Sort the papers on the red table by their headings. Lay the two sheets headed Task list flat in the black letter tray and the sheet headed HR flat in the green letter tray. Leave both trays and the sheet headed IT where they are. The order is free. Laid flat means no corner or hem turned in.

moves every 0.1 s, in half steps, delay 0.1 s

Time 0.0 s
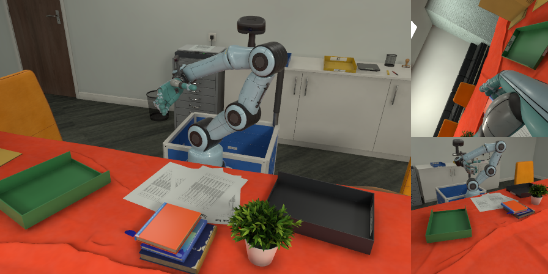C526 R474601544544493411415529456115t518487647i525624648m505625649r485625645l467623622e555567542

hold
R505502497497496503500
R512506492495488506500
R522510484489478512500
R530512478487470518500e524502582
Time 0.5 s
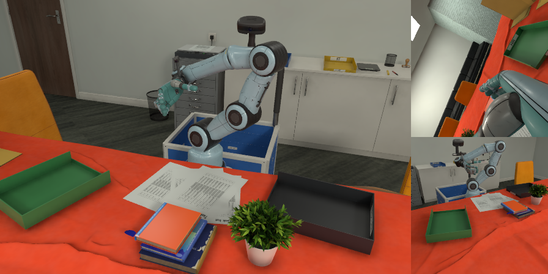C526 R476602543548493412416526452115t518487647i525624648m505625649r485625645l467623622e555566543

R538516472486464522500e530516596
R542518468487462523500e532528606
R543518463489460525500e529526616
R543518460491462529500
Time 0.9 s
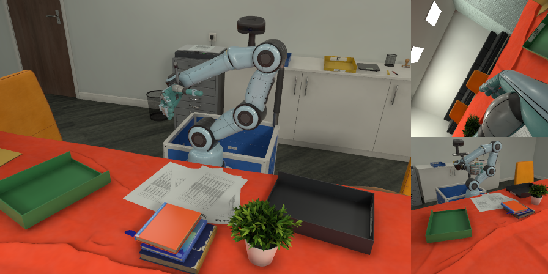C526 R484605538568494427427510432115t518487647i525624648m505625649r485625645l467623622e561568564

R544518453492464530500
R545518449495466533500
R543518442497470534500
R543518436498476536500
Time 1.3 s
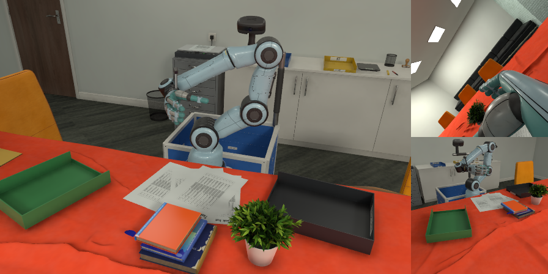C526 R491608531582505443443495418115t518487647i525624648m505625649r485625645l467623622e562569586

R539516431500482537500
R538516424500488537500
R532518419501496538500
R530518414500502537500
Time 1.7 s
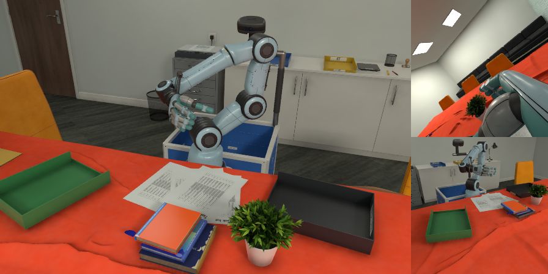C526 R497611520585520451453485413115t518487647i525624648m505625649r485625645l467623622e559569602

R530518414500506537500
R530518414498510538500
R532516419498512538500
R535518424497514537500
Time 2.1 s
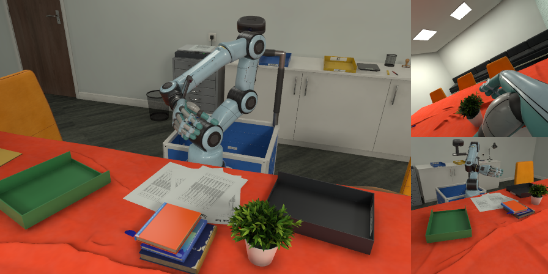C526 R502616504577539450457474414115t518487647i525624648m505625649r485625645l467623622e547571627

R539518431497514537500e405510603
R544518440498512536500e394512596
R546516450500512537500
R548518457500512537500
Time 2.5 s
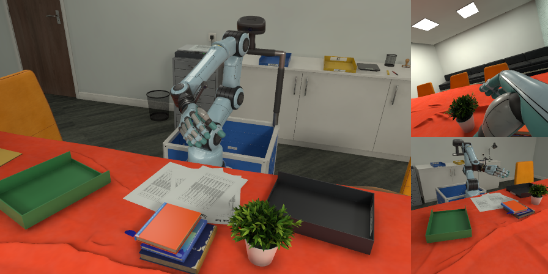C526 R508619495567551446458466416115t518487647i525624648m505625649r485625645l467623622e535572639

R550518464500512537500
R552518471501512535500
R553518480501510535500
R552520490502510537500
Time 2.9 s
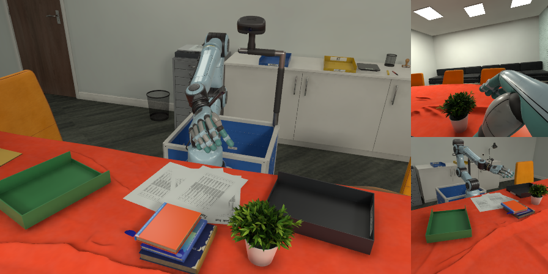C526 R516623488552563442461458418115t518487647i525624648m505625649r485625645l467623622e515575650

R554518497502510537500
R553518504502510537500
R553518512502508534500e356520464
R554520518502508534500e367490442
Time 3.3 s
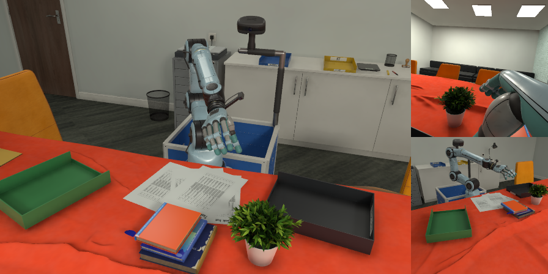C526 R524627488535573441466452419115t518487647i525624648m505625649r485625645l467623622e490583651

R553520525504508535500e377464424
R553518533504508535500e389456408
R552518541507508535500
R550520552507506535500
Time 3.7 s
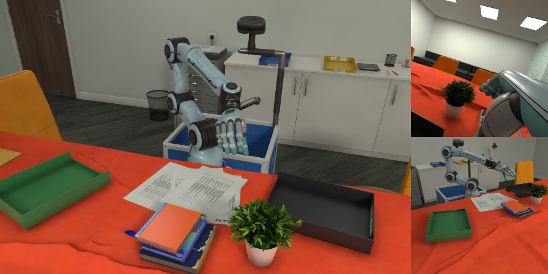C526 R532631493515580442473447420115t518487647i525624648m505625649r485625645l467623622e465578636

R548522561509506535500
R546524569511506533500
R542522579513508533500
R537522591518508531500e482468381
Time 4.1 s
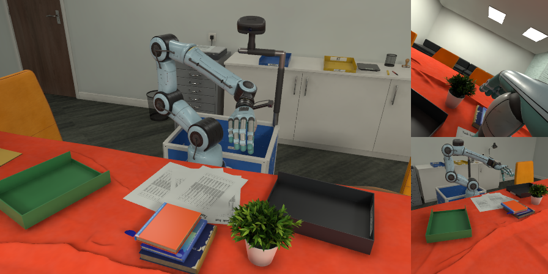C526 R538634502499583444479445419115t518487647i525624648m505625649r485625645l467623622e456574622

R534522604520508531500e494470383
R529522616523508531500e508470388
R525524626526508531500e526468392
R520522635527510529500e540468402
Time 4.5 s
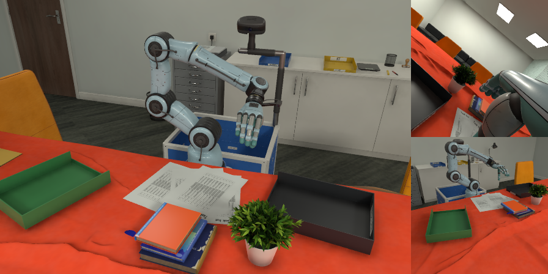C526 R543637519483586453484450415115t518487647i525624648m505625649r485625645l467623622e454569602

R517522629527510527500
R514518614526510522500
R511514584520508517500
R506508551515506510500
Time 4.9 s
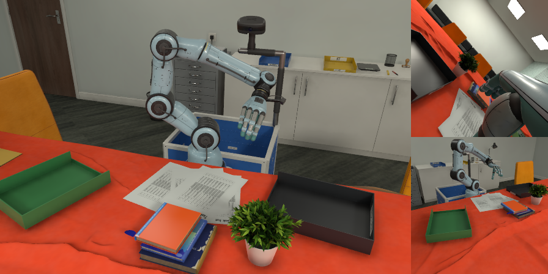C526 R545641542468588466486459410115t518487647i525624648m505625649r485625645l467623622e463563586

hold
hold
hold
R500500500
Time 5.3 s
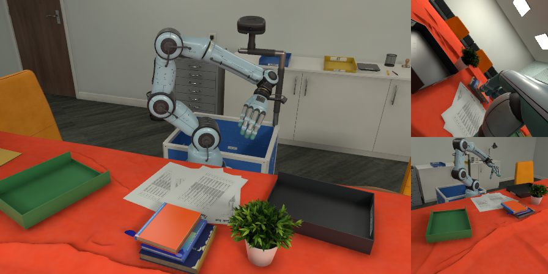C526 R546641545465589469485462409115t518487647i525624648m505625649r485625645l467623622e465562585

R500502500
R497518497500500500500
R494542495497500500500
R488572492496498502500
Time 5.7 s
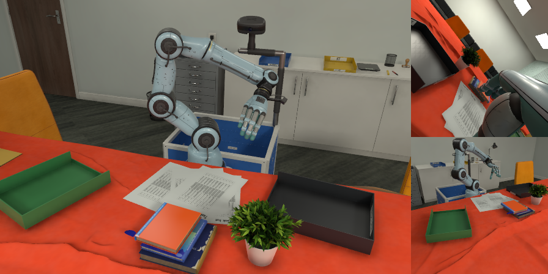C526 R545643545465589470485463408115t518487647i525624648m505625649r485625645l467623622e465562585

R484596491493498502500e528514501
R482610490493498502500e538516502
R481616488493498502500e548516503
R484614488493498502500e555514503
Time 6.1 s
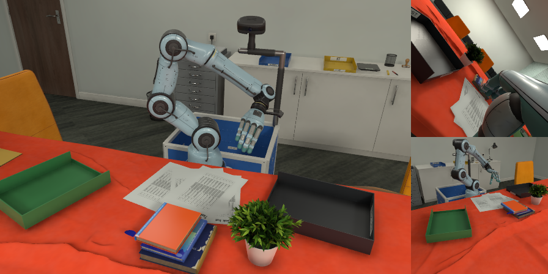C526 R543658543464587466486459410115t518487647i525624648m505625649r485625645l467623622e469564586

R484612488e560516505
R488602489e560516505
R492590491e557516505
R495570493
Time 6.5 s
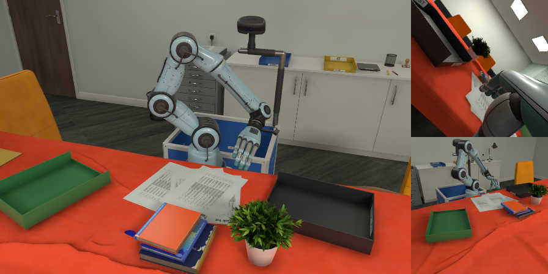C526 R541676541464586463487457411115t518487647i525624648m505625649r485625645l467623622e479566586

R497552497
R498534499
R500522500
R500512500
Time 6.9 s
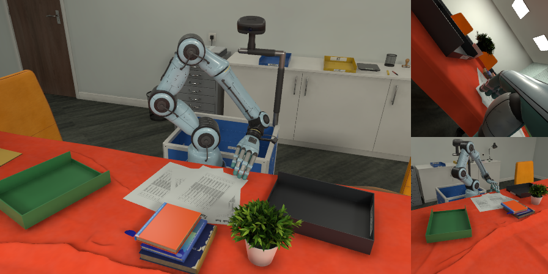C526 R540685540464586463487457411115t518487647i525624648m505625649r485625645l467623622e487568587

R500506500
hold
hold
R500504500500500500500
hold
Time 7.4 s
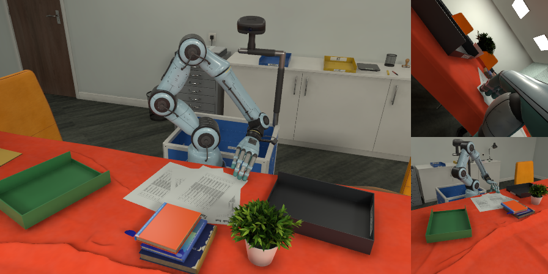C526 R540685540464586463487457411115t518487647i525625648m505625649r485625645l467623622e488568587

R500506500
hold
Ri501498501
hold
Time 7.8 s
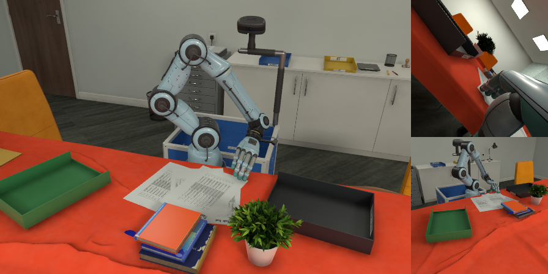C526 R540686540464585463487456411115t518487647i524626648m505625649r485625645l467623622e488568587

Ri501497501
hold
R506502505i502496501
R517502515i502496502
R530500526i502495502
R542500537i501494502e540502497
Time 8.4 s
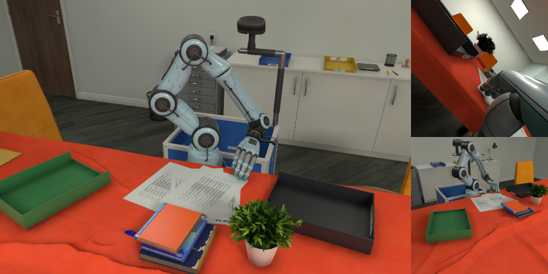C526 R541686541464585463487456411115t518487647i525627647m505625649r485625645l467623622e489568587

R548500545e547504501
R553502549i501494502e551506502
R551502548
R547502541i501494502
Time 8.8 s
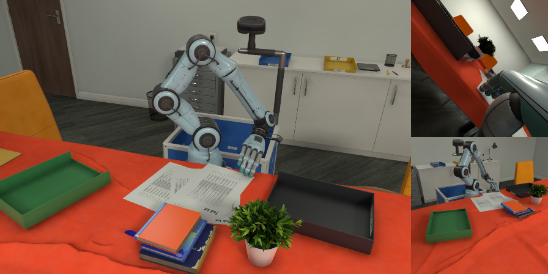C526 R548686547464585462487456411115t518487647i525625648m505625649r485625645l467623622e497569587

R536502532
R524502521
R512496511
R505482504
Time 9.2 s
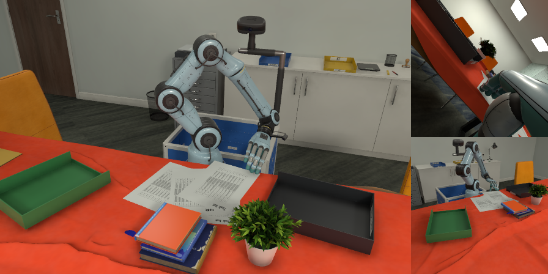C526 R555686553464585462487456411115t518487647i525625648m505625649r485625645l467623622e504569588

R490476494
R469480478
R448490465i499503499
R438496459i499504499e430500492
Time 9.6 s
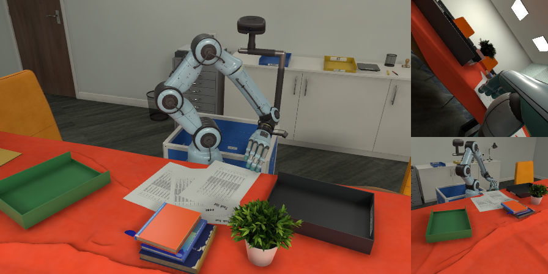C526 R552683551464586463487457411115t518487647i526619650m505625649r485625645l467623622e497567587

R447504464i499504499e444504494
R466516478e474508499
R485522490
R494520498
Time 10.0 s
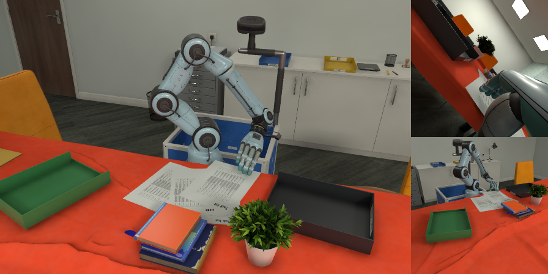C526 R545683546464586464487457411115t518487647i525624649m505625649r485625645l467623622e490568586

R503512505
R514506518
R525504530
R532502542
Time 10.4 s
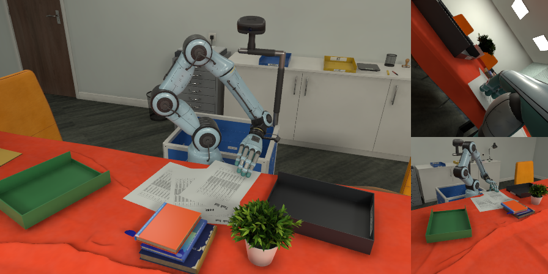C526 R545686547464586463487456411115t518487647i525626648m505625649r485625645l467623622e493569586

R535502544i501497501
R534502543e537506506
R526502534i501496501
R518500521
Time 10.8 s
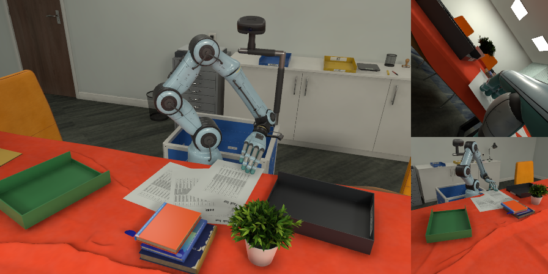C526 R550686554464585463487456411115t518487647i525627647m505625649r485625645l467623622e500569587

R509492511i501495502
R503480503
R500476500i501495502
R498480499i500499500
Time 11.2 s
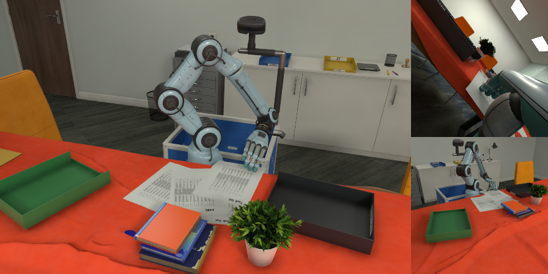C526 R552684556464586463487456411115t518487647i526622649m505625649r485625645l467623622e500568587

Ri499502499
hold
hold
R500500500
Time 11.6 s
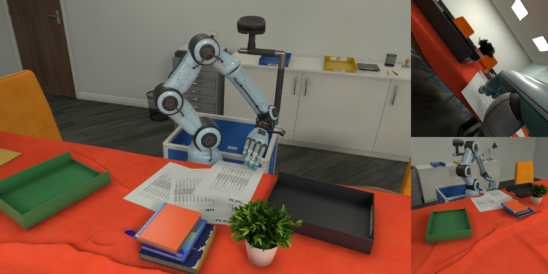C526 R552682556464586463487457411115t518487647i525619650m505625649r485625645l467623622e499568587

Rt500501501i500504499m500498500r500499500l500499501
R497500500497500500500t500504501i500502499m500499500
R497500500494500498500t500501500m500499500r500499500
R492500501491500498500t500501501r500497500l500498501
R492502501487500497500t500503501i500503499m500499500r500494500l500496502
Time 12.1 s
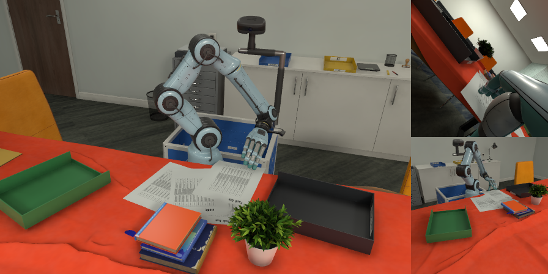C526 R552682556465585462487455412114t518489647i525617651m505624649r485624645l467622623e499568587

R489502501487500497500t500501500i501505498r500499500l500501500
R489502501487500497500t500503500i501502498m500495500r500498500l501500500
R487502499487500497500t500505500i500501499m500495500r500495500l500498501
R487502499484500497500t500506500i500500498m500495500r500495500l500496502
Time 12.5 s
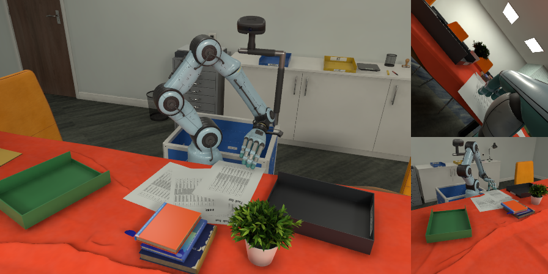C526 R550683556466583455486448416105t518494648i525614651m505619649r485618645l467618625e500569587

R489502501484500497500t500505500i500499498m500495500r500495500l500495502
R489502501484502497500t500504500i500496498m500495500r500495500l500496502
R489502501487502497500t500505500i500500499m500495500r500495500l500497501
R489502501487502497500t500505500i500497500m500495500r500495500l499499501
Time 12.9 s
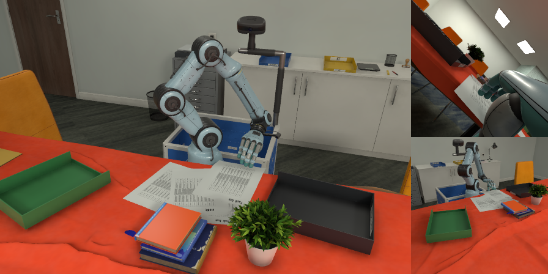C526 R548683556468579448485441421094t518500648i525611649m505613649r485612645l468611628e503570588

R489500501487502497500t500505500i500495500m500495500r500495500l500498501e507512504
R489502501484502497500t500505500i500495500m500495500r500495500l500496501
R487502499484502497500t500505500i500496500m500495500r500495500
R487502499486502498500t500504500i500495500m500495500r500495500l500496501
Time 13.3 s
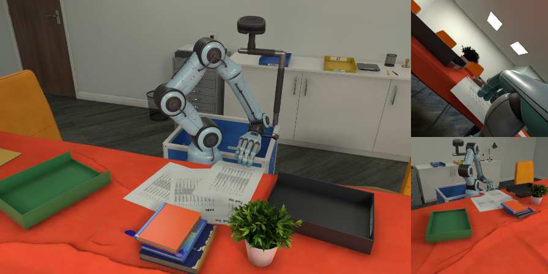C526 R547683555469576443483436425084t518506648i525607649m505607649r485606645l467607629e504572589

R487502499486502498500t500504500m500495500r500496500l500497500
R489502501486502498500t500504500i500496500m500495500r500496500l500496500
R489502501486502498500t500504500i500495500m500495500r500496500l500496500
R489502501486502498500t500504500i500495500m500495500r500495500l500496500
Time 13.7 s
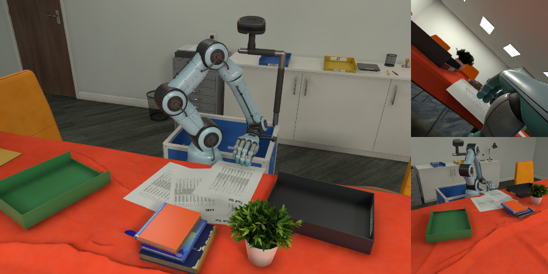C526 R545683555469571437481430431073t518511648i525601649m505601649r485600645l467602630e507573590

R489502501484502497500t500504500i500495500m500495500r500496500l500496500
R489502501484502497500t500504500i500495500m500495500r500495500l500496500
R490502499484502497500t500504500i500495500m500495500r500496500l500496500
R490502499486504498500t500504500i500495500m500495500r500495500l500496500
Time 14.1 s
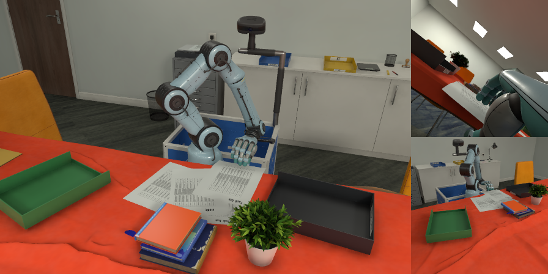C526 R543683555470566431479425438061t518516648i525595649m505595649r485595645l467597630e510575592

R490504499487504497500t500504500i500495500m500495500r500496500l500496500
R492502501489502498500t500504500i500495500m500495500r500495500l500496500e523508513
R492500501490502499500t500504500i500496500m500496500r500496500l500496500e520504510
Rt500504500i500495500m500496500r500495500l500495500
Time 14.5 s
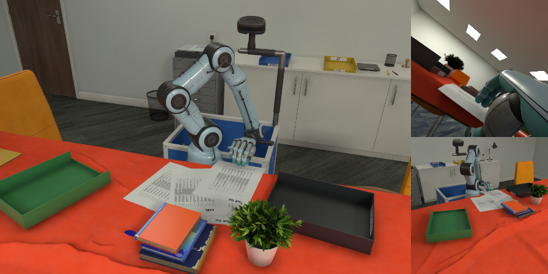C526 R541683555469560426477420444049t518521648i525588649m505587649r485588645l467591630e515577594

R497496500496500502500t500504500m500496500r500496500l500496500
R500496500t500504500i500495500m500495500r500496500l500495500
R500496500496500502500t499505500i500496500m500496500r500496500l500496500
R500496500t499505500i500495500m500495500r500495500l500495500
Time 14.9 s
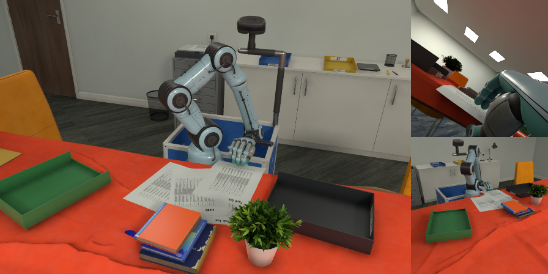C526 R541683555469559425478419446040t518525648i525583649m505582649r485583645l467585630e516577594

R500492500t500505500i500496500m500496500r500496500l500496500
R500490500t500505500i501495500m500495500r500496500l500495500
R500486497t500505500m500496500r500496500l500496500
R500484497t500505500i500495500m500496500r500495500l500496500e503486500
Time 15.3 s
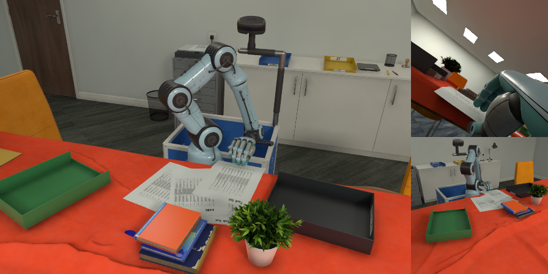C526 R541681555469558425478418447028t518532648i525577649m505577649r486578645l467580630e516577594

R500482497t500505500i500496500m500496500r500495500l500496500
R498482499t500505500i500495500m500495500r500495500l500495500
R498482499t500505500i500496500m500496500r500496500l500496500
R498482499t500505500i500495500m500495500r500496500l500496500
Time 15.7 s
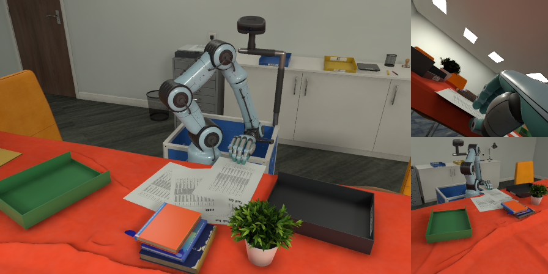C526 R541678554469558425478418447016t518538648i525571649m505571649r486572645l467574630e515575594

R500482497t500505500i500496500m500496500r500496500l500496500
R500482497t500505500i500495500m500495500r500495500l500495500e500486500
R500484497t500505500i500494500m500495500r500495500l501495500
R498486499t500505500i500494500m500495500r500495500l501495500
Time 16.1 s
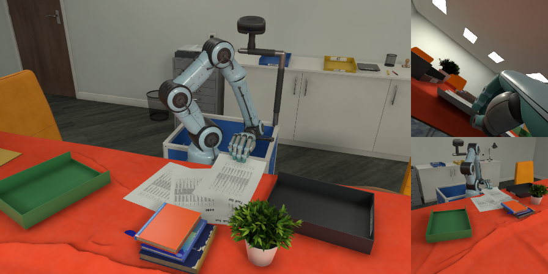C526 R540675554469558425478418447002t518545648i525565650m505565649r485565645l467568630e514572593

Rt500505500i500493499m500495500r500495500l500495500
Rt500506500i500494499m500495500r500495500l500495500
R500498500t500508499m500494499r500495500l500495500
Rt500508497i499494498m500497498
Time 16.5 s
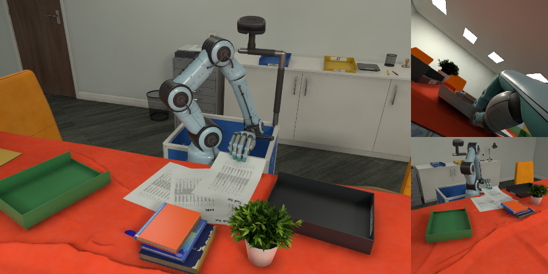C526 R540674554469558425478418447000t518546650i526562650m505561651r485559645l467561630e513571593

Rt500508497i499493498m500497498
hold
R500496500
R498488499
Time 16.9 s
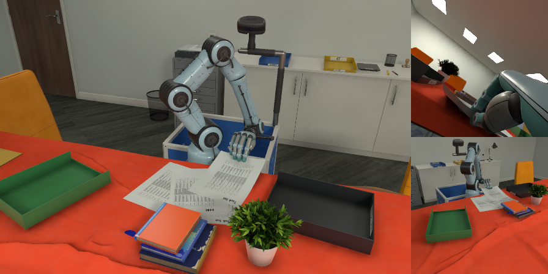C526 R540674554469558425478418447000t518545649i526560650m505560650r485557645l467559630e513571593

R498464496504500498500e471472485
R496422489510500495500e430444468
R495386485515500495500
R492366482517500493500
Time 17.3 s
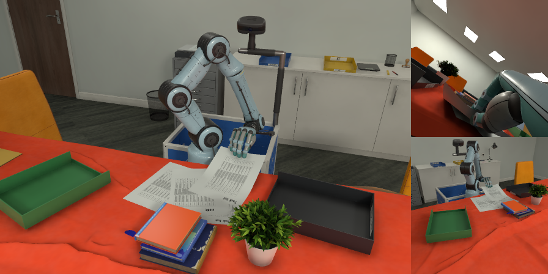C526 R540664552470562428476421443000t518545649i526560650m505560650r485557645l467559630e503564588

R490358481518500492500
R490356481518500492500
R489354479518500492500
R489354479517500493500e369478465
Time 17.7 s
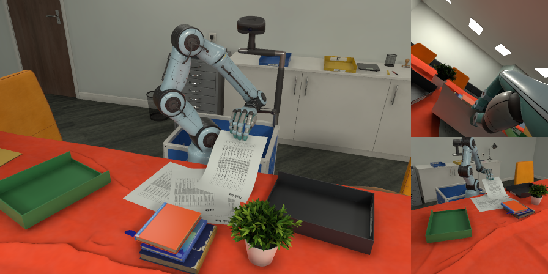C526 R539644550473570434473429435000t518545649i526560650m505560650r485557645l467559630e483558580

R490354478517500493500e387470478
R492354479517500493500e403466489
R492364482517502493500e418472497
R493384483514502493500e435480501
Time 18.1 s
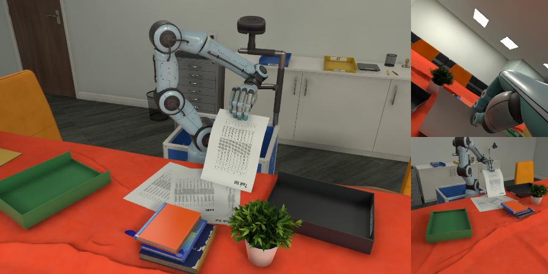C526 R538621547476578443470438427000t518545649i526560650m505561650r485557645l467559630e462554575

R495414488e456488504
R497448492503500497500e476492503
hold
hold
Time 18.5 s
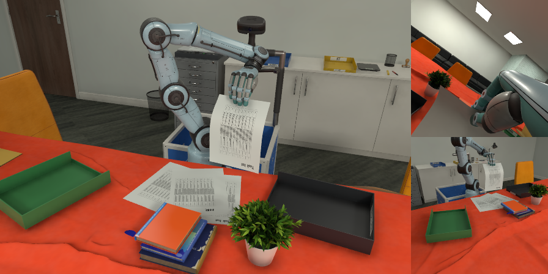C526 R537607545478582447468443424000t518545649i526560650m505561650r485557645l467559630e453551576

hold
hold
hold
hold
